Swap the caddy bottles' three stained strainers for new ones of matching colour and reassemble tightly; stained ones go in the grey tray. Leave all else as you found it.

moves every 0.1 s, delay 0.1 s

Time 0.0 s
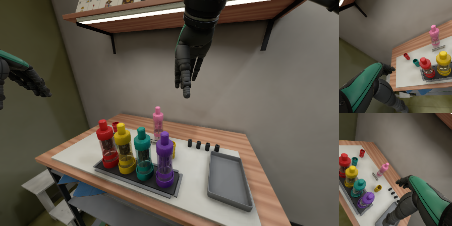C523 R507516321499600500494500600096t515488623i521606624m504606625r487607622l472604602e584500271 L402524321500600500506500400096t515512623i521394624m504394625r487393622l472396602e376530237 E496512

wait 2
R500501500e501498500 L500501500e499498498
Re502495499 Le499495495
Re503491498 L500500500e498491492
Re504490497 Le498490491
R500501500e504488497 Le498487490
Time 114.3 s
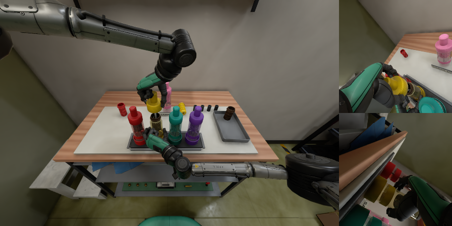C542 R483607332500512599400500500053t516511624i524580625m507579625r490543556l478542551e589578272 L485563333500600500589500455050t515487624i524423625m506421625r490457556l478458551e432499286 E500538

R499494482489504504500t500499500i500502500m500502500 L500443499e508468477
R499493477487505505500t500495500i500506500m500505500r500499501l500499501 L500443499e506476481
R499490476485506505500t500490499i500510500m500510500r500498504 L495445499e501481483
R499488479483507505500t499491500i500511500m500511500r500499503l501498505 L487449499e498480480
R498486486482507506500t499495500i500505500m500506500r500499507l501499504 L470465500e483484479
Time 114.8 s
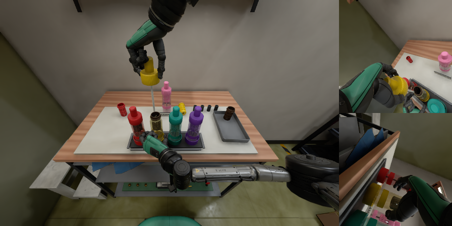C542 R483604321507538592401492511072t516503624i524590625m507590625r490541559l478540553e588579272 L482532333500600500589500455050t515487624i524423625m506421625r490457556l478458551e434483273 E500538

R498485494483507506500t499500500m500501500 L454481499t503456486r499499499e467492482
R498484499483507506500l501499503 L445493499e457500484
R499483502482507506500r500500502l501499503 L443499499e456505484
R499483503482506506500r500500502 L444501499500500500500e457508483
R500482503483506506500t500504500i500497500m500497500l500500502 L446500499e460509482
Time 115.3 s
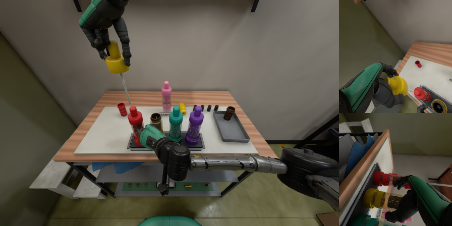C542 R483597319512563577404488525073t515503624i524591625m507591625r490541565l479539558e586577275 L459527333500600500589500455050t515487624i524423625m506421625r489457556l478458551e418482266 E500538

R500480504483507506500t500506500i500491500m500492500 L450500499e465510483
R500477505483507506500t500506500i500490500m500490500 L456500499e471510485
R500473507483507506500t500506500i500495500m500495500 L466500499e479509488
R501472508482507506500t500505500i500497500m500496500 L476500500e486506491
R501473509482507506500t500505500i499498500 L486500500
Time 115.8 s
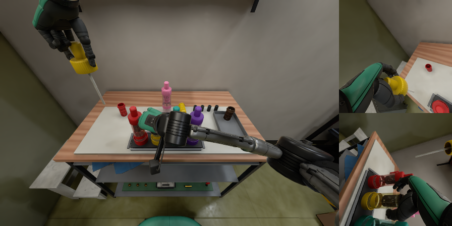C542 R483586321511585552409488540057t515510624i524582625m507582625r490541566l479539559e582572281 L436527332500600500589500455050t515487624i524423625m506421625r489457556l478458551e401487258 E500538

R501475509483507506500t501512500i499493500m500494499r500500498l500501499 L493499500500500500500
R501480511483507506500t500502500i500499500m500499500r500499500l500500501 L497499500
R501485514483506506500t500499500m500501500
R501491516483506506500r500500501
R501497518484506505500
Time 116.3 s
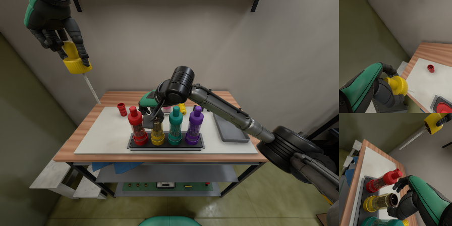C542 R483577326506597522416493554049t515515624i524579625m507580625r490540566l478539560e576568286 L432526333500600500589500455050t515487624i524423625m506421625r489457556l478458551e398488256 E500538

R501501517487506505500
R501503515490505504500
R500503510493503503500
R500502506496502501500
R501501503498501500500
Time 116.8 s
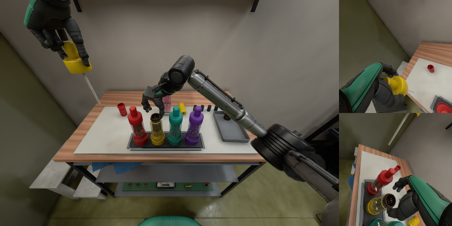C542 R483578332500600501421499561051t515514624i524580625m507580625r490540566l478539560e572568287 L433527332500600500589500455050t515487624i524423625m506421625r489457556l478458551e398488256 E500538

hold
R500499500
hold
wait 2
R501508500
R502515500t500501500i500498500m500498500
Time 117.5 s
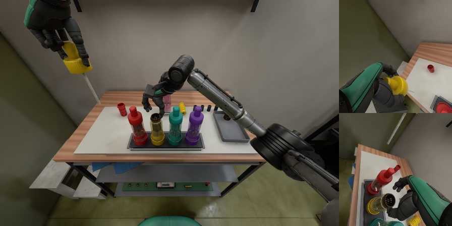C542 R483578332500600500421500562051t515514624i524580625m507580625r490540566l478539560e571568287 L433527333500600500589500455050t515487624i524423625m506421625r489457556l478458551e398488256 E500538

R503515500t500505500l500500499
R502510500t500503500
Rt500505500i500495500m500495500
Rt500504500i500495500l501500500
Ri500495500m500495500
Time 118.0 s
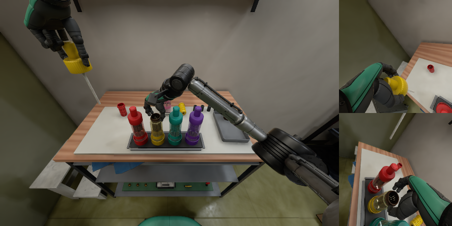C542 R484583333500600500421500562045t515517624i524577625m507578625r490540566l478539559e573570285 L433526333500600500589500455050t515487624i524423625m506421625r489457556l478458551e398488256 E500538

Rt500503500i500495500m500495500
Rt500503500i500495500m500495500
Rt500499500i500499500m500498500
R500499499500501500500t500506499i499498499m500498499r500500499
R500493499500507501500t501514498i499495499m500496499r500500497l500500498
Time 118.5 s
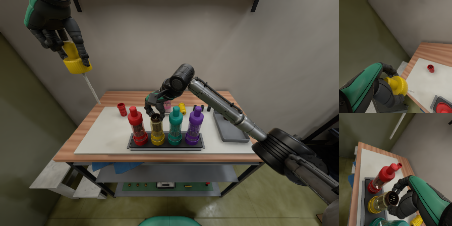C542 R484583333500600500421500562038t515519624i524572626m507572625r490540566l479539559e573570285 L433527333500600500589500455050t515487624i524423625m506421625r489457556l478458551e398488256 E500538

R500484500500512501500t501519496i499492498m500493498
R500472500500516500500t501517496r500500497l501500497
R500463499500519499500t501517496i499490498m499490497r500500497
R499461499500520500500l501501497
R499466499500519500500r500500497
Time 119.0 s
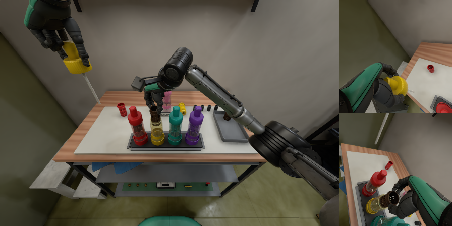C542 R484571332500600500440500580035t515522624i524571625m506572626r490540562l479539556e570566288 L433526333500600500589500455050t515487624i524423625m506421625r489457556l478458551e398488256 E500538

R500480499500512500500l500500498
R501492500r500501497l500500498
R501499500
hold
Rr500501498l500501499 Lt502456486i497524494m500524493
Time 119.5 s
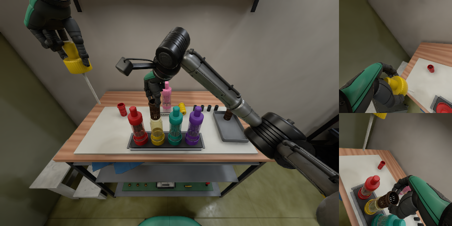C542 R484564332500600500452499588035t515522624i524571625m506572626r490541558l479540553e565561291 L433527333500600500589500455050t515487624i524423625m506421625r489457556l478458551e398488256 E500538

R500497500
R500483500500501500500e498486505
R502468500500503500500t502517496r499501499l500501499e500471509
R512460502500504500500e504468508
R525462506500506500500e511474504
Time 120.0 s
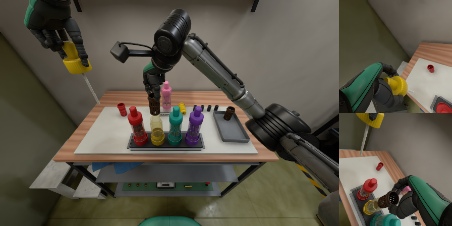C542 R486553333500600500455500589035t515522624i524571625m506572626r490542556l478541551e566552294 L433527333500600500589500455050t512487624i525424625m506420626r489457556l478458551e399488256 E500538

R539473509500505500500e527479498 Lt506456486m500525492
R549485511500505500500e537487493
R554494513500504500500e539498488
R555499513500504500500
R554500513500505500500
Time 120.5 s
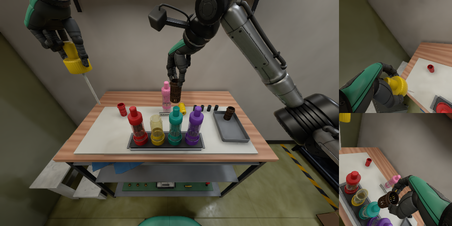C542 R510545339499600501463499593035t515522624i524571625m506572626r490542556l478541551e583548290 L433527333500600500589500455050t513487624i525424625m507420625r489457556l478458551e398488256 E500538

R553500513499505500500
R553499513500505500500 Lt507456486
R554499513500504499500
R554499513500504499500
R554500514500505500500
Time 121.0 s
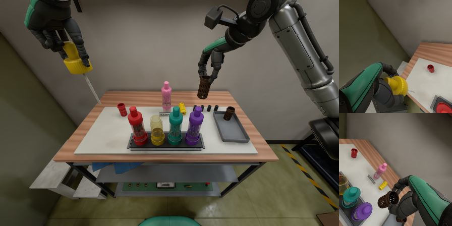C542 R539545346500600500471500596035t515522624i524571625m506572626r490542556l478541551e598550281 L433527333500600500589500455050t515487624i525424625m507421625r489457556l478458551e398488256 E500538

R553502513500505500500
R553505513500505499500
R551511513500506499500
R549519512500506500500e519503479
R543529510501506500500e518508477
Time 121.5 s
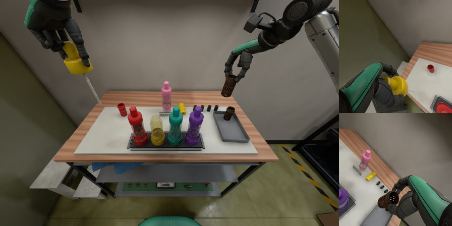C542 R563549352500600500480500598035t515522624i524571625m506572626r490542556l478541551e606550273 L433527333500600500589500455050t515487624i525424625m507421625r489457556l478458551e398488256 E500538

R536538509500506500500e513514479
R526545507500506500500
R518550505500506500500
R509553502500506499500
R503553501500505499500
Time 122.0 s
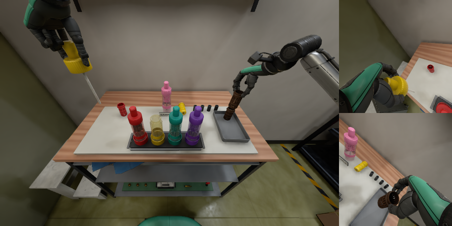C542 R579571356499600500490500600035t515522624i524571625m506572626r490542556l478541551e613556262 L433526332500600500589500455050t515487624i525424625m507421625r489457556l478458551e398488256 E500538

R500549500501504500500
R500543500501504500500 Lt506455486i496524494
R500532500500503500500
R500523500500502500500
R500514500
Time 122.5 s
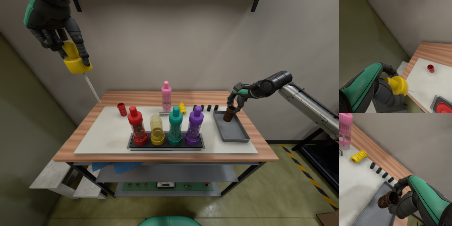C542 R579594356500600500497500600035t515522624i524571625m506572626r490542556l478541551e614564255 L433526332500600500589500455050t517487625i524423625m507421625r489457556l478458551e398488256 E500538

R500508500500501500500
R500503500
hold
hold
hold
R503512501
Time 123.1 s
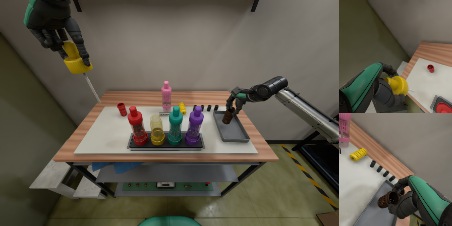C542 R579597356500600500498500600035t515522624i524571625m506572626r490542556l478541551e614564255 L433526332500600500589500455050t517487625i524423625m507421625r489457556l478458551e398488256 E500538

R505523502500500499500
R504524502
R501517501t502513498i499493499m500492498 Lt503455486m499523493
R500509500t501504499i500498499m500497499
Rt500499500i500501500m500501500
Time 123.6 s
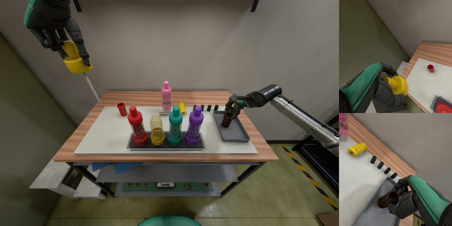C542 R580605356501600500498500600035t515522624i524571625m506572626r490542556l478541551e613567254 L433526332500600500589500455050t517487625i524423625m507421626r489457556l478458551e398488256 E500538

Rt500499500m500502500
Rt500499500i500502500m500503500
Rt500498500i500502500m500503500
Rt500494500i500506500m500506500r500499501l500499501
Rt500494500i500507500m500506500r500499504l500499504 Lt502455486
